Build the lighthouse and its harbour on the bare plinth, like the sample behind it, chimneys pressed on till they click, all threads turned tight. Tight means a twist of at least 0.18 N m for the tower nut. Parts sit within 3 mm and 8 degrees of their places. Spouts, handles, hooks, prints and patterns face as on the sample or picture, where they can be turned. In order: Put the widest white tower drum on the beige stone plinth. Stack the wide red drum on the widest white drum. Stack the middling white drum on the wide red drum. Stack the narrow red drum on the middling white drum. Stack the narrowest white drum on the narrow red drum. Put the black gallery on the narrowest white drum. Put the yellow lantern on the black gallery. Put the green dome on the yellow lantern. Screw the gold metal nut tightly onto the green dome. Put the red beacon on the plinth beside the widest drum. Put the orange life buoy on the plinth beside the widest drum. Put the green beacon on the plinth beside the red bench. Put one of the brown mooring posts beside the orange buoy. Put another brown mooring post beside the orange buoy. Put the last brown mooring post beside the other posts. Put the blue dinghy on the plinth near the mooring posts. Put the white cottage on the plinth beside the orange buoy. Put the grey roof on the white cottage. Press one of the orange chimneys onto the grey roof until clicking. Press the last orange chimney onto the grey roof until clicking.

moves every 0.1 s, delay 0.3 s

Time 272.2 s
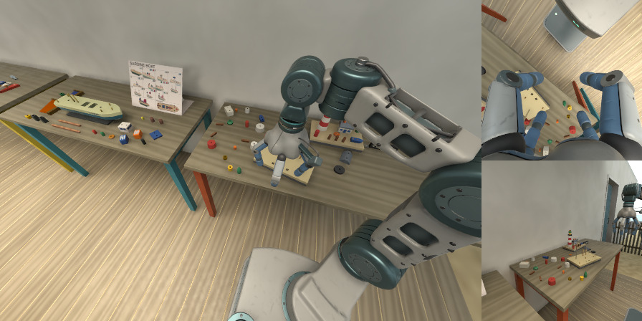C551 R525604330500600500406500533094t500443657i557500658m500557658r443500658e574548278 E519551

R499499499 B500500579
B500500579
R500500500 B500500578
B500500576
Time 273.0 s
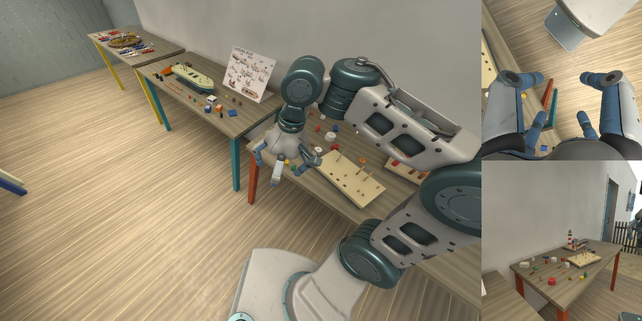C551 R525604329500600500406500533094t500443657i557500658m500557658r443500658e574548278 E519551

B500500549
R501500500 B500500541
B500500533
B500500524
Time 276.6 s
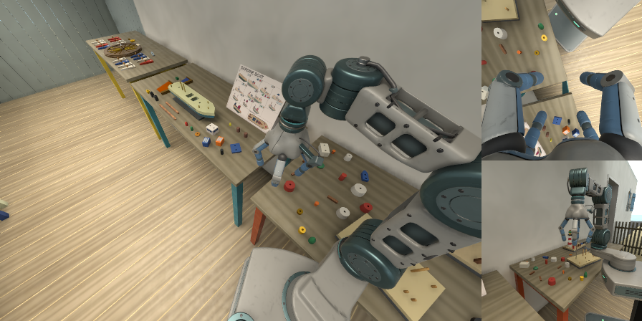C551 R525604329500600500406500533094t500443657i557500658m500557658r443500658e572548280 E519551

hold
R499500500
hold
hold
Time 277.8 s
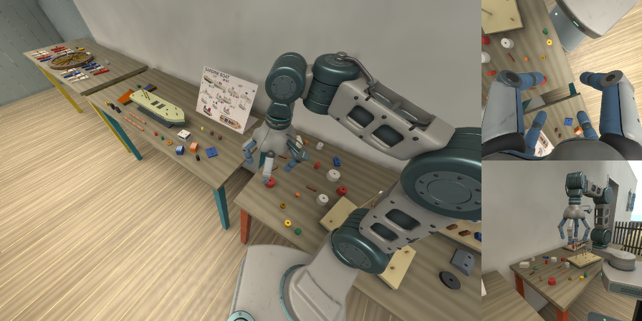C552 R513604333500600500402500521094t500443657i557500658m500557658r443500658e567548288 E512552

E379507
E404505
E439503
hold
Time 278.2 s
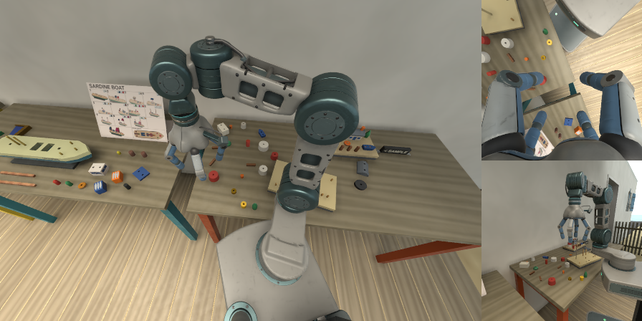C554 R459604327500600500406500467094t500443657i557500658m500557658r443500658e528547318 E481553

hold
hold
hold
hold
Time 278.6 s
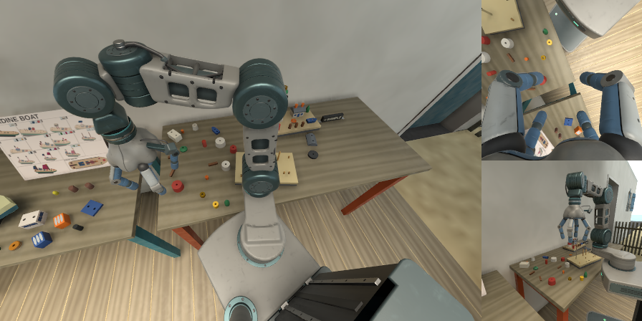C554 R435604314500600500418500443094t500443657i557500658m500557658r443500658e504547324 E465554

hold
R503505508499502500500t500504500i496500500m500496500r504500500
R506510516499504501500t500512500i488500500m500488500r512500500
R508514523499505501500t500512500i488500500m500488500r512500500e517509495
R512520533499507502500t500512500i488500500m500488500r512500500e520511493
R516528544498510502500t500511500i488500500m500488500r512500500
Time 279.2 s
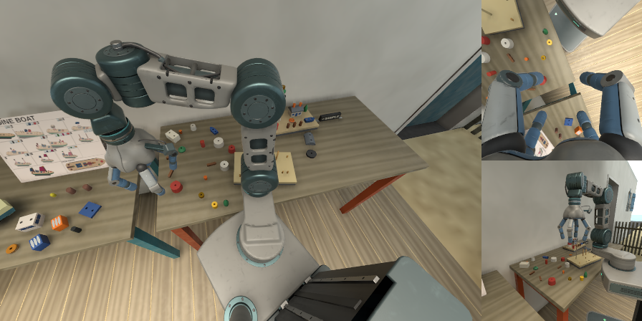C554 R435604315500600499418500443093t500444657i556500658m500556658r444500658e504547324 E465554

R517532552497512503500t500505499i491500498m500491498r509500498
R517533554497513503500t500504500i495500500m500495500r505500500
R519532554498513503500t500506499i491500498m500491498r509500498
R519532554498512502500t500513496i481500493m500481493r519500493
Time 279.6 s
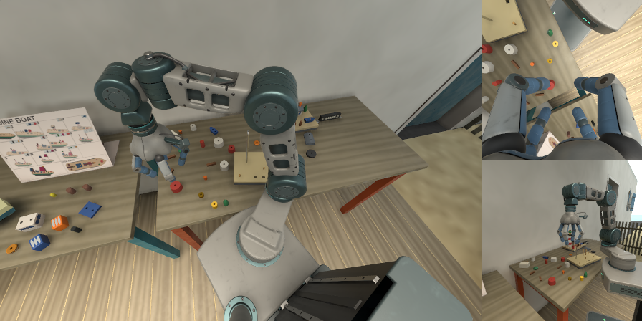C554 R441615332498600496411496455060t500461657i540500658m500540658r460500658e513550323 E465554

R518533553497512502500t500503499i494500498m500494498r506500498
R518533553497513502500t500496502i506500502m500506502r494500502
R519532553498513502500
R518532553498512503500
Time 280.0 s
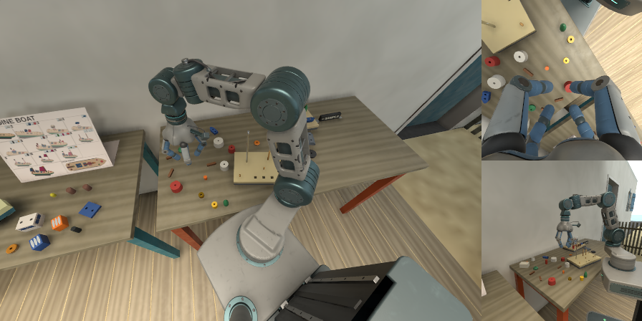C554 R448628352494600493405492470043t500468656i530500655m500530655r470500655e516552327 E465554

R518533553498512503500
R518533553498513502500e499523533
R518533553498513502500e500525535
R518533553498512502500
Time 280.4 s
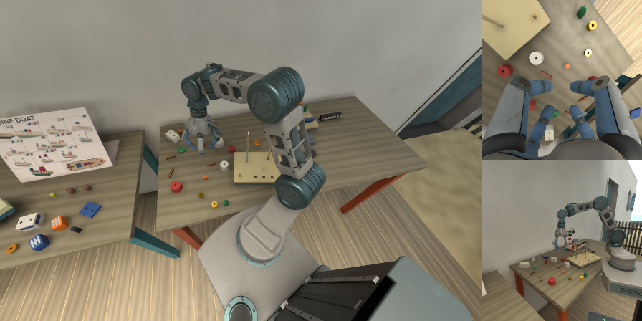C554 R456642375489599489401488489051t500465658i535500657m500535657r465500657e515557338 E465554

R517532553498512502500
R516532550498512502500
R514529544498511502500
R511525537499509502500
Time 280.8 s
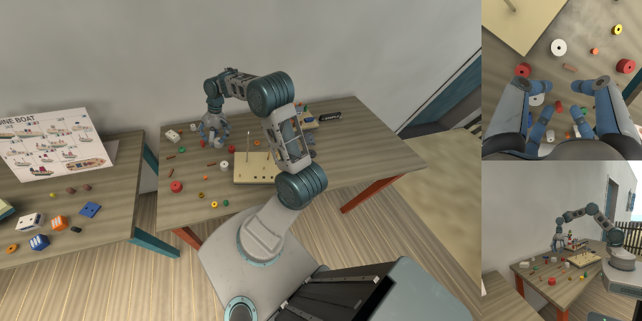C554 R464657398484598488402485508052t500464658i536500657m500536657r464500657e515567354 E465554

R507521526500506501500
R504517516500504501500
R501509508
hold
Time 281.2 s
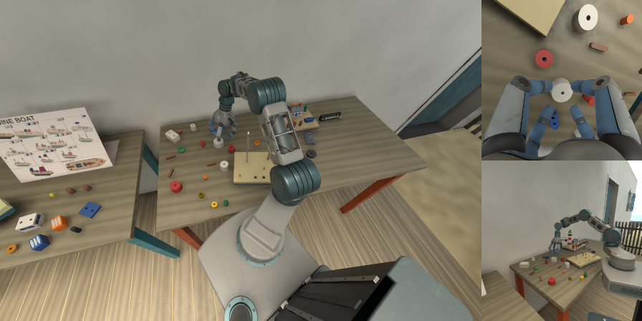C554 R470669417479597487405483524052t500464658i536500657m500536657r464500657e515579369 E465554

hold
hold
Rt500508501i508500500m500508500r505500501
Rt500507502i510500501m500510501
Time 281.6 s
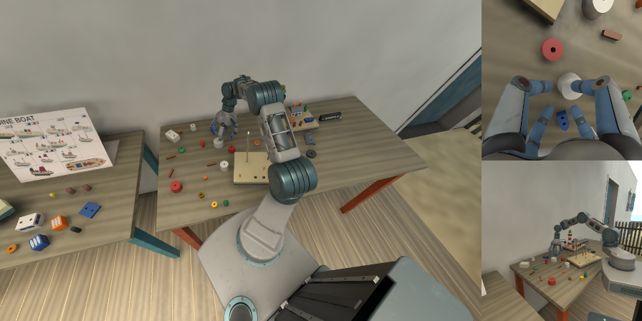C554 R472674422478597487406482528052t500464658i536500657m500536657r464500657e515582373 E465554

Rt500507502i510500501m500510501r505500501
Rt500510500i510500501m500510501r505500501
Rt500512498i509500500m500509500r505500501
Rt500510498i508500500m500508500r505500501
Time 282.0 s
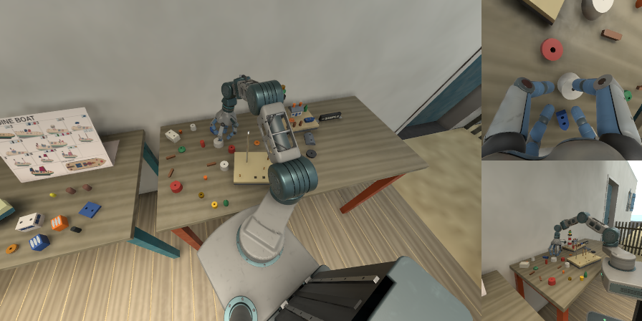C554 R471674422478597488406482528052t500470659i541500657m500541657r467500658e515582373 E465554

Ri508500499m500508499r505500500
Rr506500499
Rr507500499
Rt500501500i502500500r507500499
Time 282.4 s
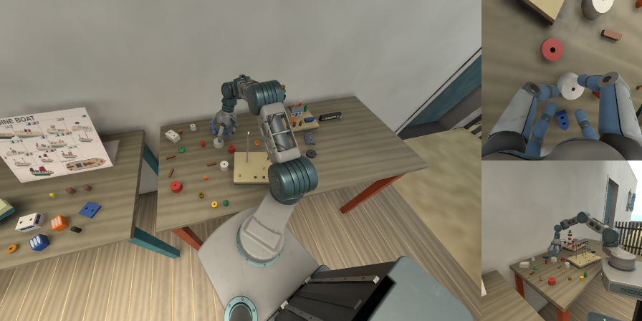C554 R471674422478597488406482528051t500482658i552500658m500552658r473500659e515582373 E465554

Rm500501500r506500499
hold
R501501500
R502508499
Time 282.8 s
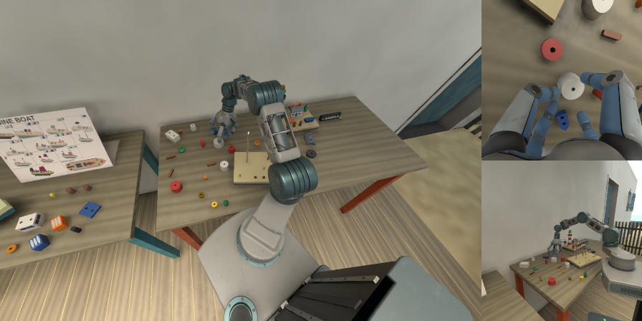C554 R471674422478597488406482528054t500484658i557500657m500557657r480500658e515582373 E465554

R502516497
R501519498
R500517500
R500512500
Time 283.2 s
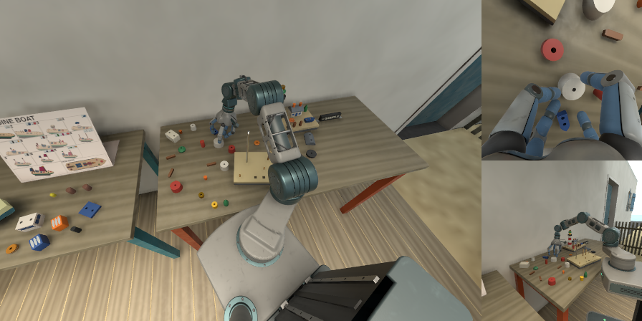C554 R472675422478597488406482528054t500484658i558500658m500557657r484500658e515583373 E465554

R500507500e501506500
hold
hold
R500500500
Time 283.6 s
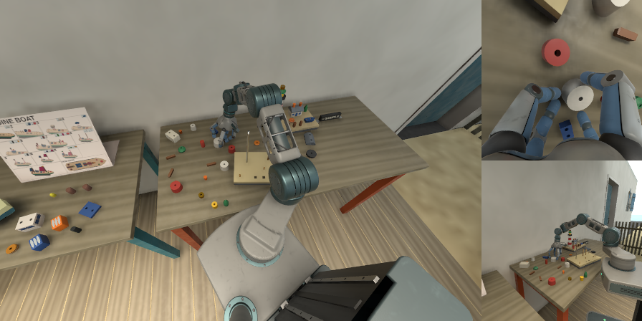C554 R472682421478597487406482527054t500484658i558500658m500558657r484500657e515586374 E465554

hold
Ri489500500m500489500
hold
Rt500499500i489500500m500489500
Ri489500500m500490500
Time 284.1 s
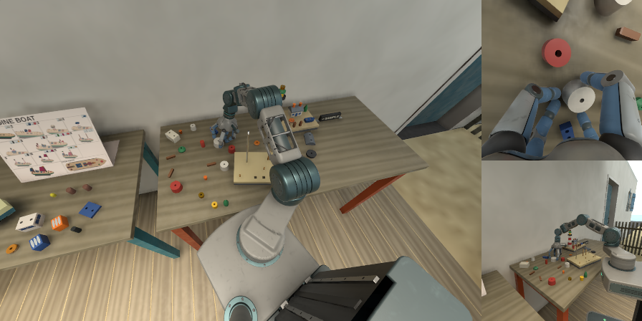C554 R472683421478597488406482528054t500485658i558500658m500557657r484500657e515587374 E465554

Ri489500499m500490500
Rm500490499
hold
hold
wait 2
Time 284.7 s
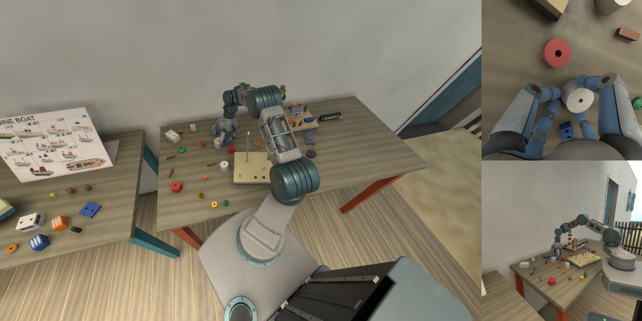C554 R472683421477597488406482528046t500484658i549500658m500548658r484500657e515587374 E465554

R500487500
R500470500
R499454500
R499444500
R500437500
R501435499
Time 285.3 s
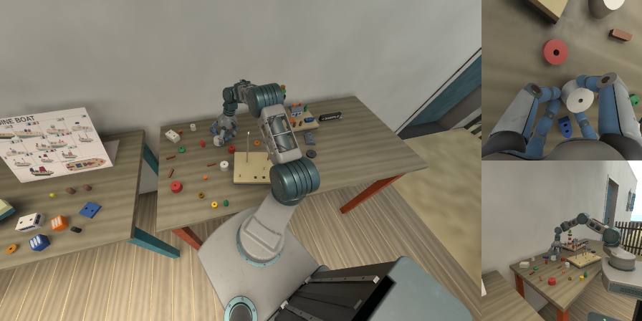C554 R472677421478597488406482527046t500484658i549500658m500548658r484500657e516584372 E465554

R506436495
R512439488
R523447477
R533458467
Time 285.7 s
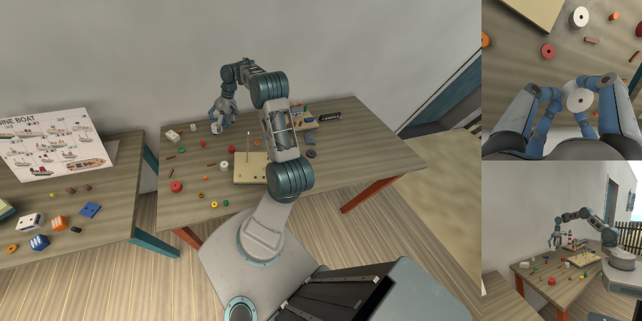C554 R472651421478597488406481528046t500484658i549500658m500548658r484500657e517572369 E465554

R541468461
R544474458
R544478456
R543480457
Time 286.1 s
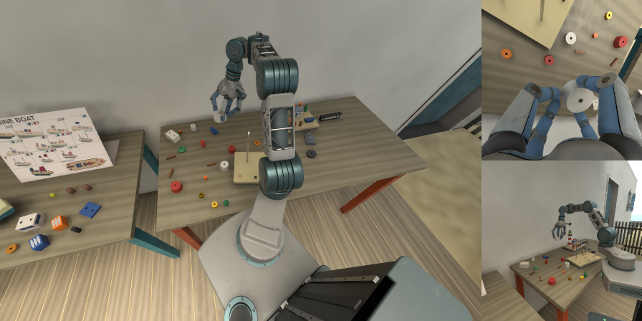C554 R482628412478597489406482527046t500484658i549500658m500548658r484500657e521560360 E465554

R539485461e520491471
R533492467
R524502476
R515510485
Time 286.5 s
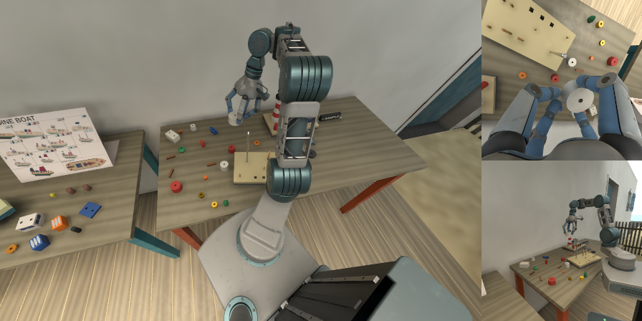C554 R500617394478597489406481528046t500484658i549500658m500548658r484500657e532551342 E465554

R507510493
hold
hold
hold
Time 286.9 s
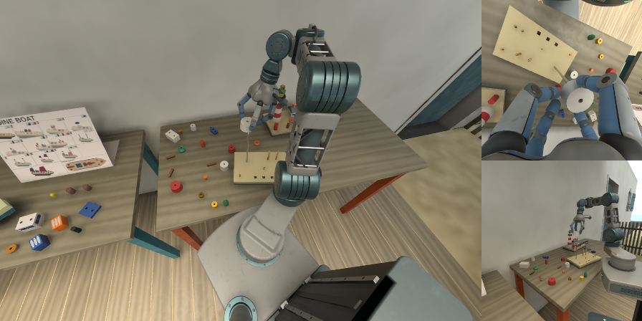C554 R511617383478597488406482528046t500484658i549500658m500548658r484500657e539549330 E465554

hold
hold
R500502499
R500504499
R501505499
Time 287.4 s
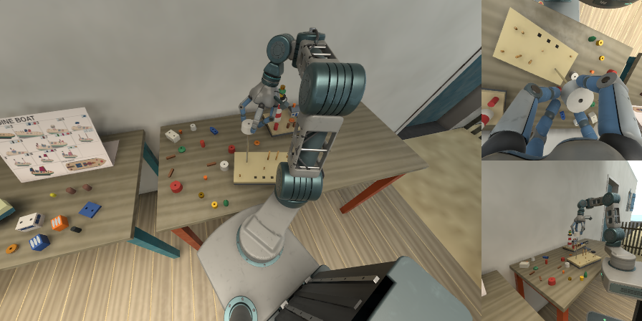C554 R511617383478597488406482527046t500484658i549500658m500548658r484500657e539549330 E465554

R501505499
R500505500
R500505500
hold
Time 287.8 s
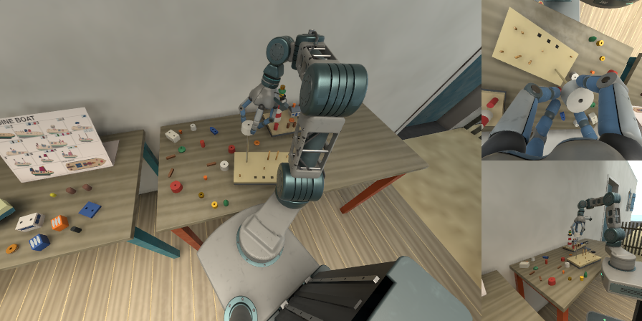C554 R512619383478597487406482528046t500484658i549500658m500548658r484500657e540548328 E465554

hold
hold
hold
R499512500
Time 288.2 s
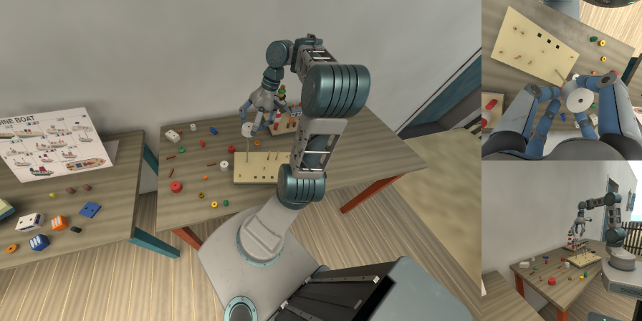C554 R512621383478597487406482527046t500484658i549500658m500548658r484500657e540548327 E465554

R499524500
R500530500
R501531500
R501532500
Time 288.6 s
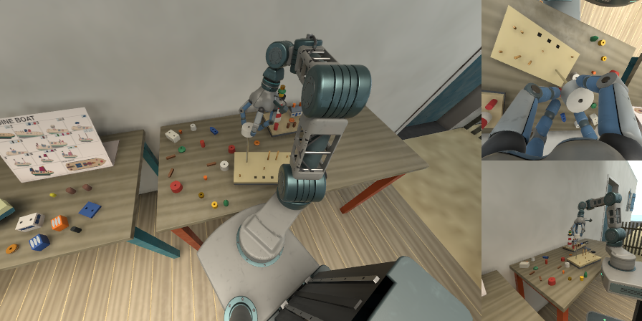C554 R511623383478597488406482528046t500484658i549500658m500548658r484500657e540548327 E465554

R501532500
R500531500
R500531500
R500532500
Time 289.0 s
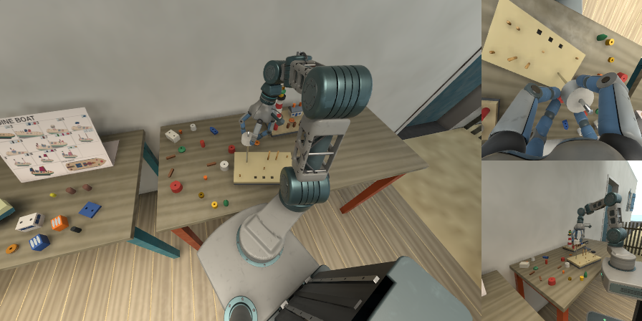C554 R512638383477597487406482527046t500484658i549500658m500548658r484500657e541549329 E465554

R500532500
R500531500
R500531500
R500531500
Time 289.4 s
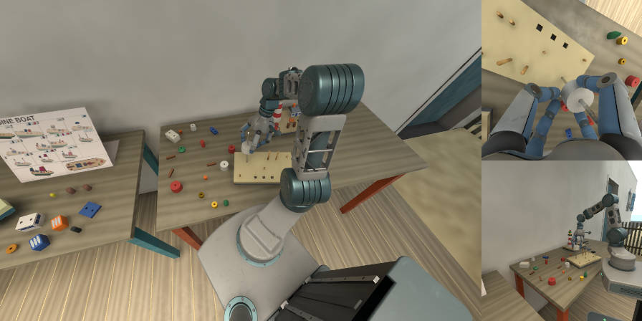C554 R512650383477597487406482527046t500484658i549500658m500548658r484500657e540550332 E465554

R500531500
R500528500e500511514
R500522500
R501512499
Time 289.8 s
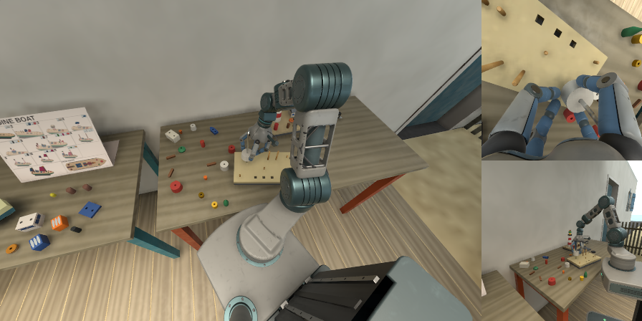C554 R511664383477597487406482527046t500484658i549500658m500548658r484500657e539554340 E465554

hold
hold
Ri510500500m500510500
Ri513500500m500513500
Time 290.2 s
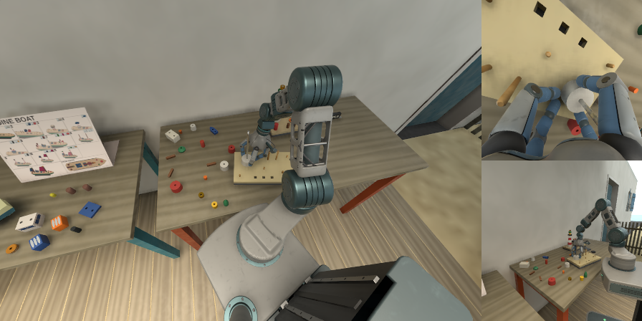C554 R511674383477597487406482527046t500484658i549500658m500548658r484500657e538557345 E465554

R500500500i514500500m500514500
Ri508500500m500508500
Ri500500499m500500499
Ri497500499m500497499
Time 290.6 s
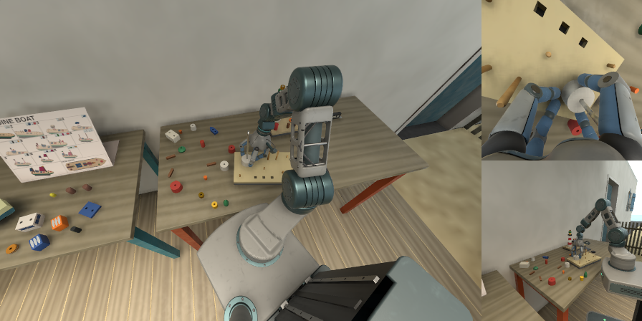C554 R512674383478597488406482528052t500484658i555500659m500554659r484500657e538557345 E465554

Ri496500499
hold
Rm500499500
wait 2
R505492503
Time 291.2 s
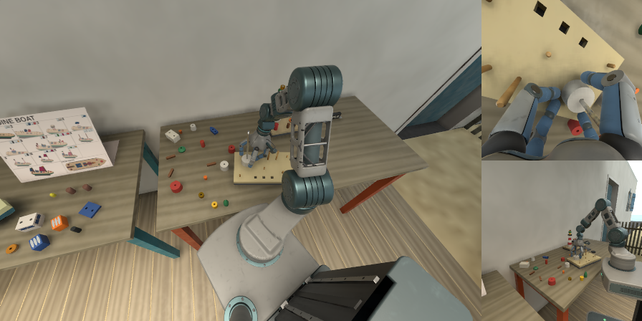C554 R512674383478597488406482528056t500484658i558500657m500558658r484500657e538557345 E465554

R511484506
R517482509
R523485512
R528488513t500493502
R522494508t500492502
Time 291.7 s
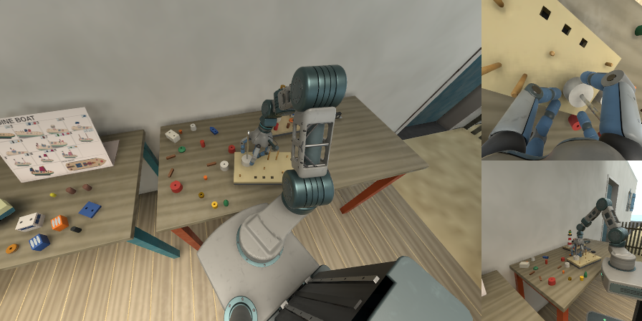C554 R514670384477597488406481527052t500487657i558500657m500558658r484500657e540556344 E465554

R509497504t500493502
Rt500501500
Rt500504499
hold
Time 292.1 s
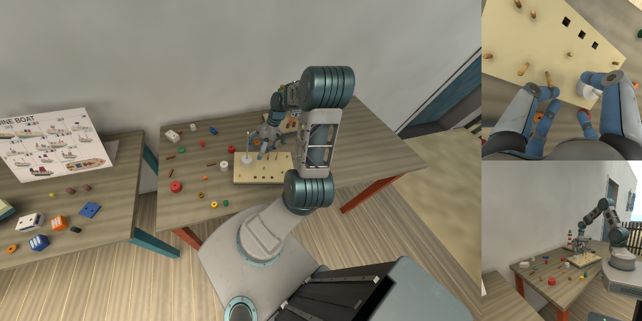C554 R522665388478597488406482528058t500481658i558500657m500558658r484500657e543556343 E465554

R499498500
R499487500t500501500
R500473500
R500458500
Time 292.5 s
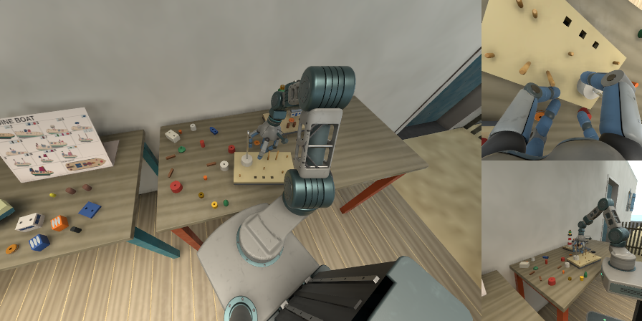C554 R523665389478597488406482528056t500483658i558500657m500558658r484500657e544556343 E465554

R499448500
R499442500
R498440501
R493445508
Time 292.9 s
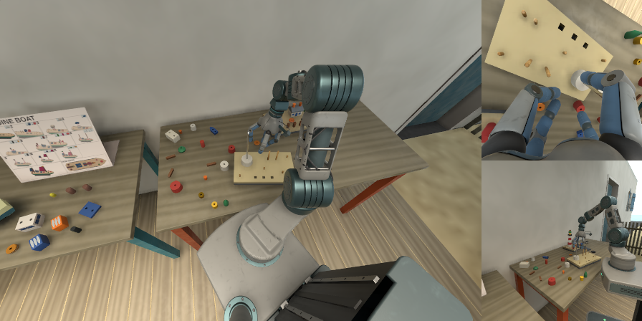C554 R523651389478597488406482528055t500484658i558500657m500558658r484500657e544553337 E465554

R486453516
R476470526
R465490536
R456506539
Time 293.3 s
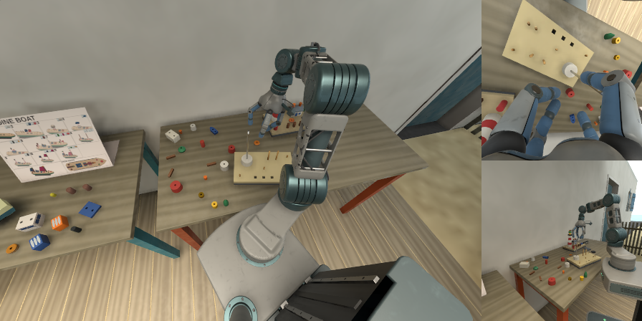C554 R520626391478597489406482528055t500484658i558500657m500558658r484500657e542550332 E465554

R450515536499500501500
R447520522e479512524
R445524507500500501500
R447526490
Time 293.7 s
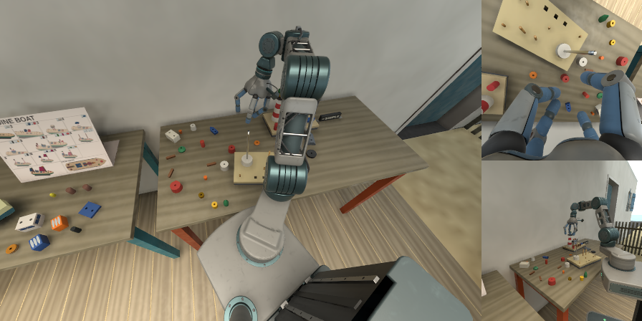C554 R502624407478597487406482528055t500484658i558500657m500558658r484500657e530556354 E465554

R450527477
R454527467
R458527462
R461526460500500501500
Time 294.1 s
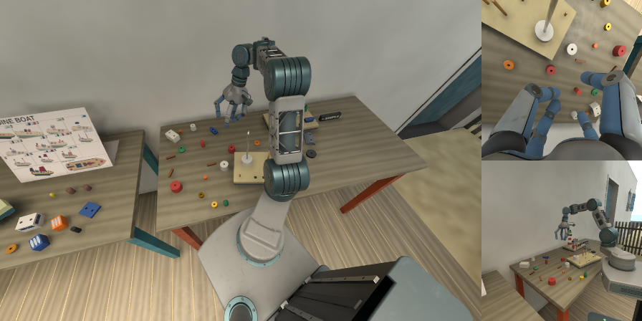C554 R482634406477596486406482528055t500484658i558500657m500558658r484500657e524557355 E465554

R461526459
R461526459
R461526459
R461526459
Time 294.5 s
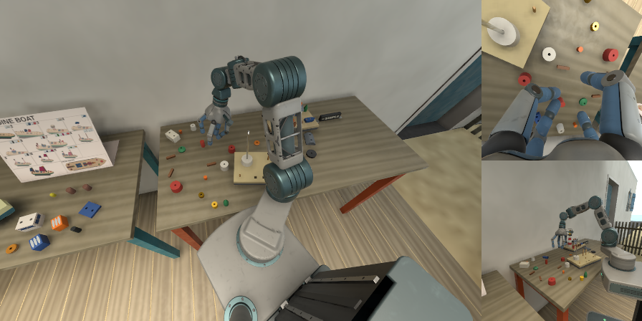C554 R462647388477596486406481528055t500484658i558500657m500558658r484500657e516554346 E465554

R461526459
R462525460
R463524461500500501500e472507496
R466523465e474509496
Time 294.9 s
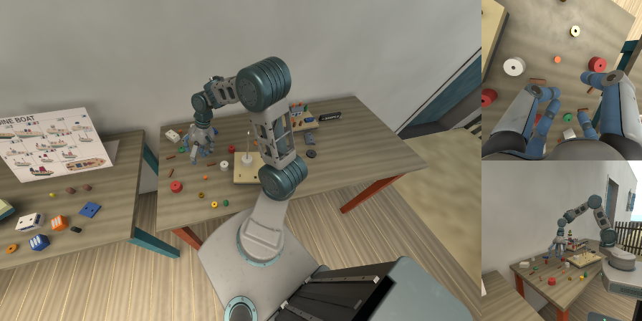C554 R445658370477596486406481528055t500484658i558500657m500558658r484500657e505554342 E465554

R472521470
R478518477
R485516485
R493511492
